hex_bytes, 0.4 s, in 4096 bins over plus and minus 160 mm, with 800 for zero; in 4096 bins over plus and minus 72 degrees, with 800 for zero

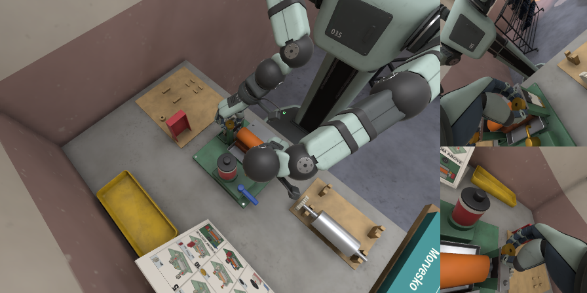R 4 567 341, -1 100 -1, -99 -1 -15, 19, tips 13 23 104, 20 54 105, 5 56 105, -8 34 52. L 123 569 220, 0 100 0, -56 0 -83, 22, tips 13 -20 105, 20 -54 105, 5 -54 105, -8 -34 55. Base. Camera 715, -4 90 43, 100 5 0

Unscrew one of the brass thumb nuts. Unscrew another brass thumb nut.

7FF8078028027FF78FF148008008008008008008008008008008017EC8047F880480380078DEFB8007AD7E58008377F480081C7E68008007EF800800800
